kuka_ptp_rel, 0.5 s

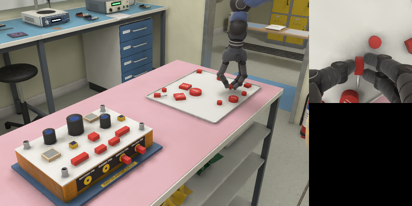R joints 89 72 -120 98 -60 -4 -110, 615 -630 42, 0 0 -100, -71 -70 0, 10, tips 0 -19 176, 15 14 178, -15 14 177. Torso joints 899. Base. Camera 108 608 616, 54 -70 -46, -79 -61 0

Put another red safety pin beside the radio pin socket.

PTP_REL {A1 6.14, A2 0.58, A3 4.12, A4 9.33, A5 -10.43, A6 -0.04, A7 19.45}
GRIP(0.0)
SET_torso({t1 1.9})
